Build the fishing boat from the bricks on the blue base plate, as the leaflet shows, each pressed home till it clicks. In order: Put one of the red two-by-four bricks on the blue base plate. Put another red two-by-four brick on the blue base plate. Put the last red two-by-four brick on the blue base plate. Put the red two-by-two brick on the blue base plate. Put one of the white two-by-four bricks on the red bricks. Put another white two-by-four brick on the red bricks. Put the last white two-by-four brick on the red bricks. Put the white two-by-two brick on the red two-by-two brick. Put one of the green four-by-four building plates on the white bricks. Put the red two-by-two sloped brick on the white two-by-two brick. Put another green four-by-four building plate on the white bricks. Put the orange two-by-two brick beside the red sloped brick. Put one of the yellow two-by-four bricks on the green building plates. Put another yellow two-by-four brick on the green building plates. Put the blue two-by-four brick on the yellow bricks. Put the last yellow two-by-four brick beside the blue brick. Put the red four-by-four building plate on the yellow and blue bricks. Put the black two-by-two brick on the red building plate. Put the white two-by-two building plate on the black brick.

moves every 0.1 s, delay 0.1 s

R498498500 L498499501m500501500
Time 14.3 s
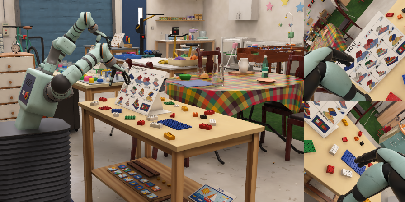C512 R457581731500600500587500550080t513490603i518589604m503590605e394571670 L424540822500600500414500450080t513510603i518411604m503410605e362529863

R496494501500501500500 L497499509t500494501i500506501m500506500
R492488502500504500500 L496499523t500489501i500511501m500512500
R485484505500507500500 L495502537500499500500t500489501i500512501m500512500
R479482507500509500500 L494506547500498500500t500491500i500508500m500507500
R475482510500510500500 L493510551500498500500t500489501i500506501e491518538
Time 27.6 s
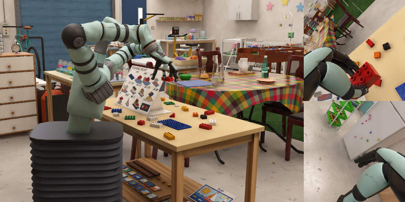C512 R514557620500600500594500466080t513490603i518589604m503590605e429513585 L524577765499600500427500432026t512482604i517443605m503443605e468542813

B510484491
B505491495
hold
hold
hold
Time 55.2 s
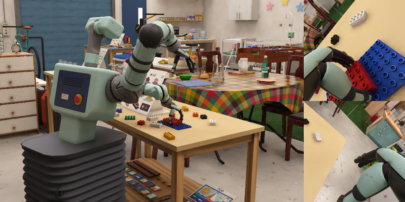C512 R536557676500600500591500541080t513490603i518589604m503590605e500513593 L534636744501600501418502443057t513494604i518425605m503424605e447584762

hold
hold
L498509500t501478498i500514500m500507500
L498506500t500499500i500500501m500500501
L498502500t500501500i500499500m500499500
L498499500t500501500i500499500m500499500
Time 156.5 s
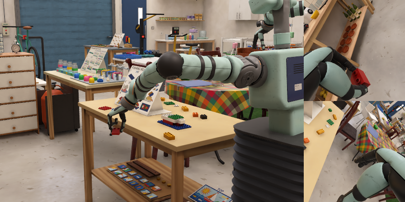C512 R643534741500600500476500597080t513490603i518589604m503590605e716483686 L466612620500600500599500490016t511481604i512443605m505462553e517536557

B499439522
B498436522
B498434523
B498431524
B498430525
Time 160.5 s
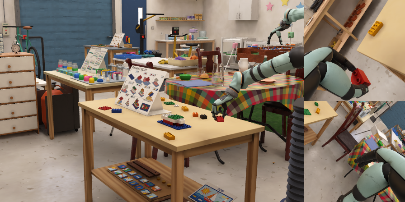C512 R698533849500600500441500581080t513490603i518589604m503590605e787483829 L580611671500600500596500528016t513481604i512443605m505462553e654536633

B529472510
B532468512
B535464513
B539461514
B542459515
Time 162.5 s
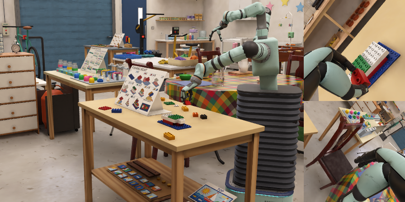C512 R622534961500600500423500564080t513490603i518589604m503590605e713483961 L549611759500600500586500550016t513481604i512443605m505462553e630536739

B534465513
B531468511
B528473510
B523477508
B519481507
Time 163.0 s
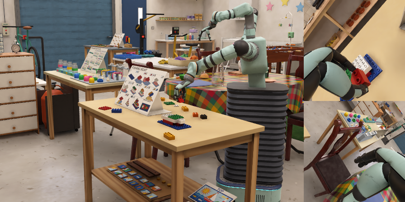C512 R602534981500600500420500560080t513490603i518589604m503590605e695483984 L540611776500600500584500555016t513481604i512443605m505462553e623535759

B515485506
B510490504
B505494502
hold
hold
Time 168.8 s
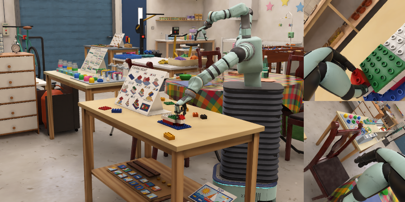C512 R596534987500600500419500559080t513490603i518589604m503590605e687483993 L539626735499600500582501557016t512481604i512443605m505462553e620545766

L501504500t504464485i507534483
L501505501t504463484i507535482
L501507500
L501508500
L501509500
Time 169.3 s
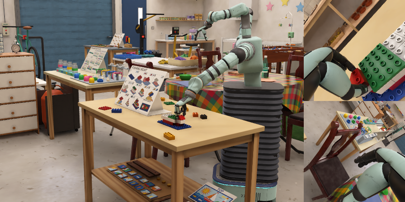C512 R597534987500600500419500559080t513490603i518589604m503590605e687483993 L539627735499600500582501557015t512480604i512443605m505462553e620546766

L501509500
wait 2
L501507500t502480495i503520494
L501505500t500499500i500501500
L501503500t500501500i500499500
L501501500t500502500i500499500
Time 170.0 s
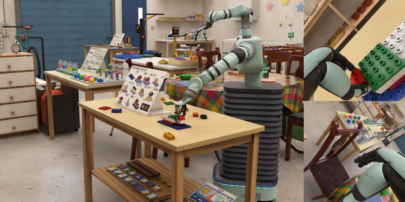C512 R597534987500600500419500559080t513490603i518589604m503590605e687483993 L539627735499600500582501557016t512481604i512442605m505462553e620547766

L501497500t500502500i500499500
L501495500500500500500t500502500i500498500
L501495500t501508500i501492500m500501504
L501495501t501513500i501487500m500501506
L501495501t501515500i501483500m500501506
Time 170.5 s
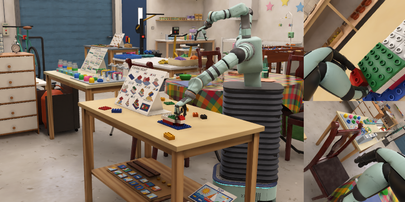C512 R596534986500600500419500559080t513490603i518589604m503590605e687483993 L539628735499600500583501556021t512484604i512439605m505463553e620546766

L501494501t500516500i500482500m500500505
L501484503t500513500m500500504
L502475509t500508500i500493499
L503478526
L504486545
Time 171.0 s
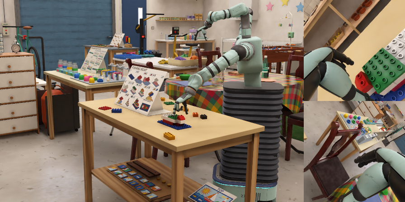C512 R596534986500600500419500559080t513490603i518589604m503590605e687483993 L539622737499600500583501557055t512507604i513415605m505464561e622541765

L504492553500502500500m500500501
L504496555500503500500
L504499555501503499500
L504500555501504499500
L504501555501504500500
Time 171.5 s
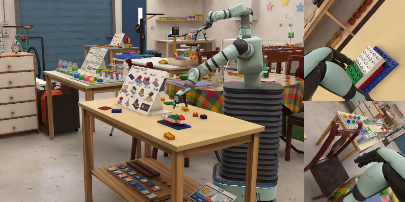C512 R596534987500600500419500559080t513490603i518589604m503590605e687483993 L541618761499600499584501554054t513507604i513416606m505464562e623534766

L504501555501503500500
L504501555500503500500
L504501555500504500500e486519504
L504502555500504500500
L505503554500504499500
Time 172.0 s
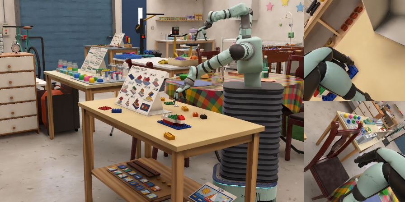C512 R596534987500600500419500559080t513490603i518589604m503590605e687483993 L543619794499600500588501548054t513507604i513416606m505464563e618542767

L505503554501504499500
L505504554501503500500
L505505554500503500500
L504506554500504500500
L501506554500504500500
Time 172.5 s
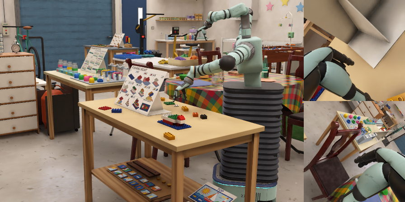C512 R596534987500600500419500559080t513490603i518589604m503590605e687483993 L545622824500600500591500542054t513507604i513416606m505464563e607559774

L498506553500503500500
L495505553500503500500e472524538
L491505553500504500500
L487504552501504500500
L485504551501504500500
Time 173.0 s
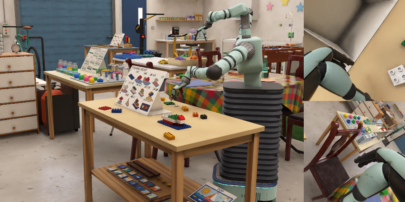C512 R596534987500600500419500559080t513490603i518589604m503590605e687483993 L542626854500600499593500536054t513507604i513416606m505464563e592575793

L483503550
L482503547500502500500
L485504540
L489505530
L494503516
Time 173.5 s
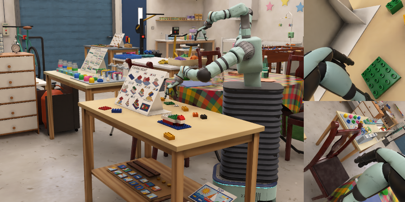C512 R596534987500600500419500559080t513490603i518589604m503590605e688483993 L533629881501600499595499532054t513507604i513416606m505464563e582581818

hold
L501498498501500501500
hold
L500499498
L500499495500499501500
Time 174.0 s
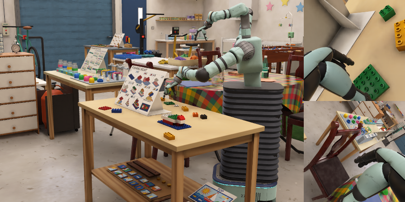C512 R596534987500600500419500559080t513490603i518589604m503590605e688483993 L531630885500600500595500532054t513507604i513416606m505464563e581582823

L501499493501498501500
L501499494
hold
hold
hold
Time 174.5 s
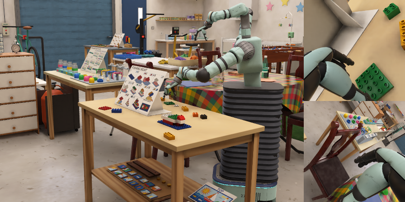C512 R596534987500600500419500559080t513490603i518589604m503590605e688483993 L531630883500600501594500533054t513507604i513416606m505464563e582582821

hold
hold
L501499499
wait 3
L501506500499500500500e499499503
L501513501
L501515500
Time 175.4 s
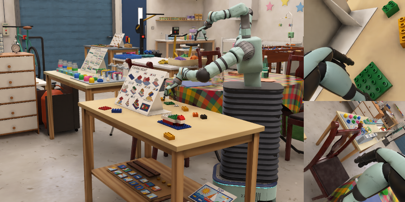C512 R596534987500600500419500559080t513490603i518589604m503590605e688483993 L531633883500600500594500533054t513507604i513416606m505464563e582582821

L501515499
L501511499
L501507500
L501504500500500500500
hold
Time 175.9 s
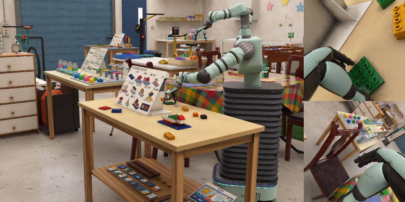C512 R596534987500600500419500559080t513490603i518589604m503590605e688483993 L531640883500600500594500533054t513507604i513416606m505464563e583584822

L501500499
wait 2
Lt500496501i500501500
Lt500491502i500506502m500500499
Lt501475503i501522503m500500498
Lt502460499i502537499m500500497
Lt502460497i502539497m500500497
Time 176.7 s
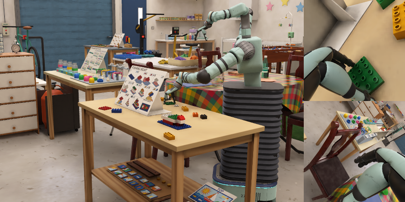C512 R596534987500600500419500559080t513490603i518589604m503590605e688483993 L531639883500600500594500533046t512501606i513421607m505464562e583584823

L500503499t502464496i502534495m500500497
L500503499m500500497
Li503534495
Lm500500497
Lt502468497i503530497
Lt502472498i503526498m500500497
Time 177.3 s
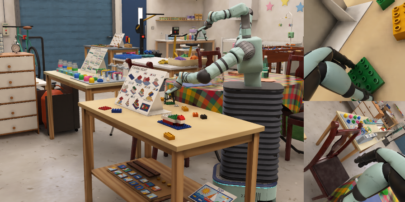C512 R597534987500600500419500559080t513490603i518589604m503590605e687483993 L531639883499600500594501533038t512496606i512427607m505464556e583584823

Lt501475499i502523499
L501501499t501478499i502520499m500499498
L501497499t501479499i501519499
L501486498t501481500i501518500m500499499
L502475495t501482500i501517500
L510473482500499500500t501483500e500489479
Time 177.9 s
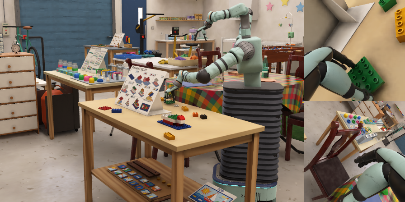C512 R596534987500600500419500559080t513490603i518589604m503590605e687483993 L531637883500600500594500533039t512496606i513426607m505463553e583584822

L517476466500498500500
L520483457500497500500
L520489453500497499500
L518492451499497499500t500484500i500517500
L515493450499497499500
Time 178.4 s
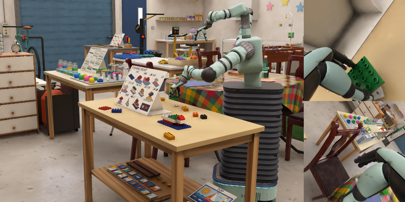C512 R596534987500600500419500559080t513490603i518589604m503590605e688483993 L540626863500600500593500537039t513496606i513425607m505462553e587579803

L510493450500497499500
L506492449500496500500e521475462
L502492448499496500500
L498492448499497499500
L494493449500497499500
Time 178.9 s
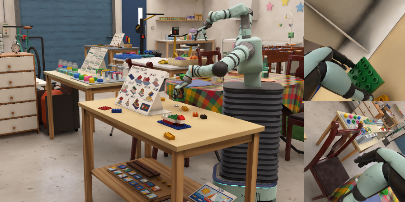C512 R596534987500600500419500559080t513490603i518589604m503590605e688483993 L544622835500600500590500543039t512496606i512425607m505462553e600567781

L492493450500497500500
L491493450499497500500
L489493450499497500500
L488494451500497500500
L488494451500496501500
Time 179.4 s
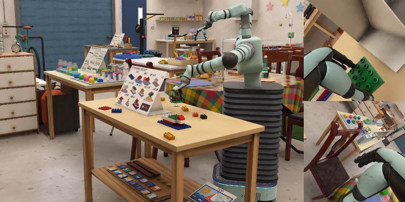C512 R596534987500600500419500559080t513490603i518589604m503590605e687483993 L538619806501600500588500548039t512496606i512425607m505462553e611553770

L488494451500496501500
L487494451500497500500
L486494451499497500500
L486495451499497501500
L487496452500497501500
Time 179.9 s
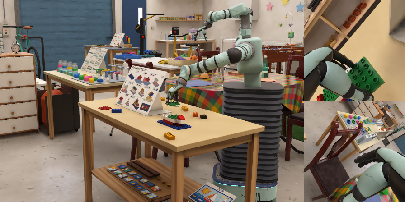C512 R596534987500600500419500559080t513490603i518589604m503590605e687483993 L530617779501600500585500553039t512496606i512425607m505462553e616546768

L488498455500497500500
L490502462499498500500
L492505472499498501500
L496503485
hold
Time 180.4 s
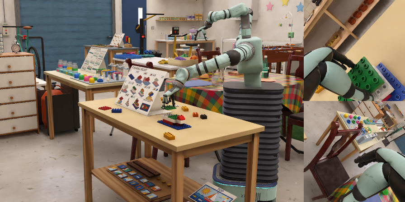C512 R596534986500600500419500559080t513490603i518589604m503590605e687483993 L524619758500600500582500557039t512496606i512425607m505462553e614549768

hold
hold
hold
hold
L501498502
hold
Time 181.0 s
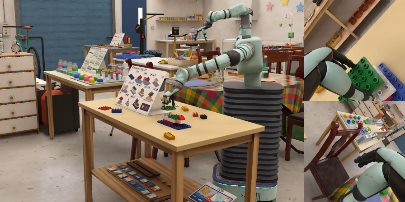C512 R596534987500600500419500559080t513490603i518589604m503590605e687483993 L524619758500600500582500557039t512496606i512425607m505462553e614550769

hold
L501498501
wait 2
L502502500e498499501
L502507500501501500500
L502509500
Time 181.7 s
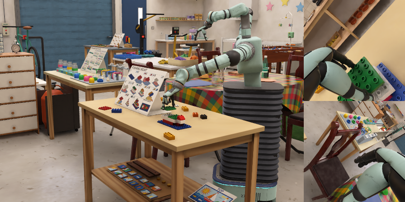C512 R596534986500600500419500559080t513490603i518589604m503590605e687483993 L524620758500600500582500557039t512496606i512425607m505462553e613550769

L502509500
L501509500t499484500i502516500
L502508500
L502504500
L502501500
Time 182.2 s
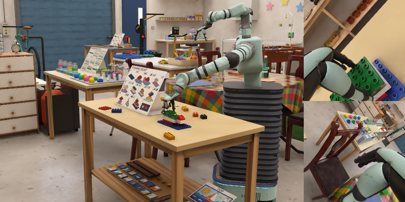C512 R596534986500600500419500559080t513490603i518589604m503590605e687483993 L524625758500600501583500556039t512496606i513426607m505462553e613553769

L501499500
L501498500
Lt502484500
hold
hold
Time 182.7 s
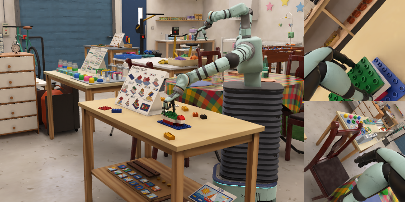C512 R596534986500600500419500559080t513490603i518589604m503590605e687483993 L525626757500600501583500556039t511496606i514426607m505462553e613553769

L501497501499497500500
L501497501498495501500
L501497501499496501500
L501498500t503484500i500516500
L501500500
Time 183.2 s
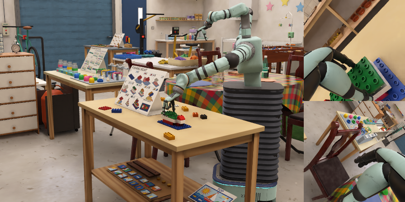C512 R596534987500600500419500559080t513490603i518589604m503590605e687483993 L525626757499600499580501560040t511496606i514426607m505462553e613553770

L501502501
L501502501
L501501500
hold
hold
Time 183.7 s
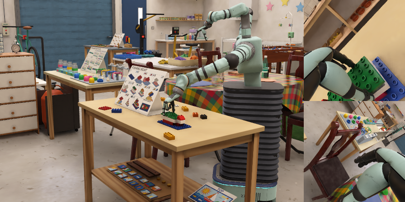C512 R596534987500600500419500559080t513490603i518589604m503590605e687483993 L525627757499600499580501560040t514496606i513426607m505462553e612554770

Lt500483500
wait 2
L501496500
L501494500
L501494500500502500500
L502496500500503500500
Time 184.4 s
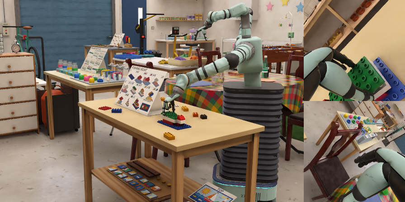C512 R596534986500600500419500559080t513490603i518589604m503590605e687483993 L525626757499600499580501560039t513496606i513426607m505462553e612554770

L502497500500502500500
L501498501
L501500501
L501501501
L501501500
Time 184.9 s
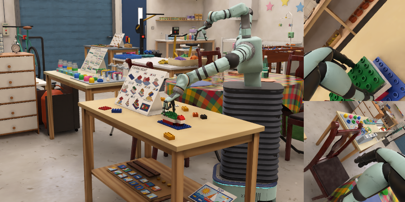C512 R596534987500600500419500559080t513490603i518589604m503590605e687483993 L525627757500600499582501558040t513496606i513426607m505462553e613553769

L501501500t499483500
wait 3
Lt500492500i500508500
L501498500t501500500i500500501
L501497500t500501500i500499500
L501495501t500501500i500499500
L501493501t500502500i500499500
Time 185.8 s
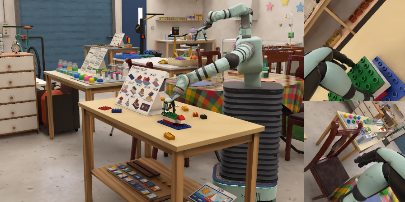C512 R596534987500600500419500559080t513490603i518589604m503590605e687483993 L525627757500600499582501558041t513497606i513424607m505462553e613554770

L501491501t500502500i500498500
L501490501t500503500i500498500m500500501
L501490501t500505499i500495499m500501505
Lt500506498i500494498
Lt501506498i500493498m500500505
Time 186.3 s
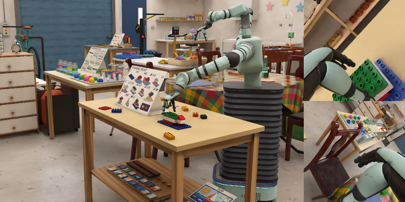C512 R596534987500600500419500559080t513490603i518589604m503590605e687483993 L525624757500600499582501558047t512502606i513421607m505463554e613552769

L501498500t500505499m500500505
hold
Li500496499m500500503
hold
L501498501500504500500t500492501i499505500
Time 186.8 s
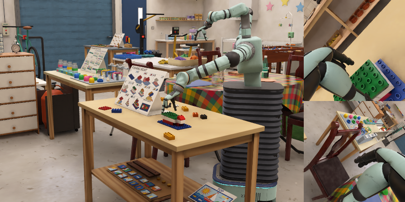C512 R596534986500600500419500559080t513490603i518589604m503590605e687483993 L525623757500600499582501558056t512508604i513415605m505463561e613552769

L501498501500511500500t500487501i499512501
L502498501500516500500t500487500i500512500
L502499501500517500500t500490500i500510500
L501499500500517500500t500491500i500510500
L501498500501517500500t500498500i500504500
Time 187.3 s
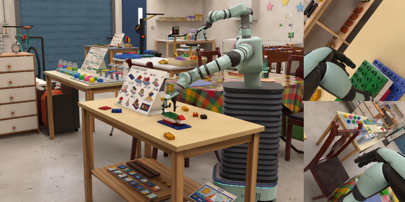C512 R596534986500600500419500559080t513490603i518589604m503590605e687483993 L525624757500600499592500539037t513494605i513427605m505463562e615551768

L501498501500518500500t501490499i501509499m500500499
L501499501500518500500t500501500i500502500m500500501
L501499500500517500500t500497500i500504500
L501498500500517500500t500499500i500502500m500500501
L502498501500517500500t501482497i502517497m500500498
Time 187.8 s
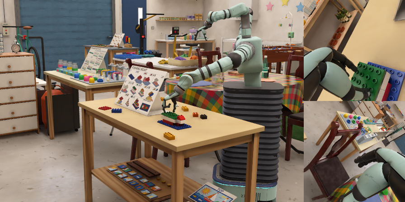C512 R596534986500600500419500559080t513490603i518589604m503590605e687483993 L525624757500600500600500507026t513488605i513435605m505463562e615554768

L501499501500517500500t500498500i500501500m499500500
L501500501500514500500t499500500
L501501501t499505501m500500501
L502505501500501501500t500502500
L502509500500500503500
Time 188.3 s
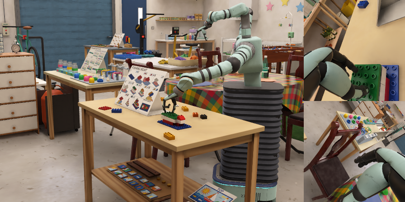C512 R596534986500600500419500559080t513490603i518589604m503590605e687483993 L525624757500600500598500482019t513483604i513439605m505463562e614560770

L502511500500500504500
L502514500501500504500
L501516500501500503500i500499500
L500516500500500500500t501501501
L499516500499501495500
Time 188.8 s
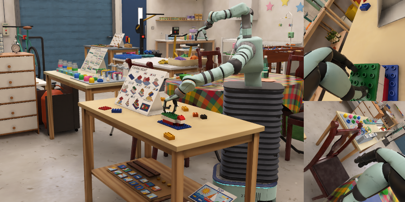C512 R597534988500600500419500559080t513490603i518589604m503590605e687483993 L525626757493600501598507483020t512483604i512437605m505463562e616563770

L498516500498501489500
L499516500498500488500t502501501
L500516500499500492500
L502516499500500499500
L504517499501500506500i501498502
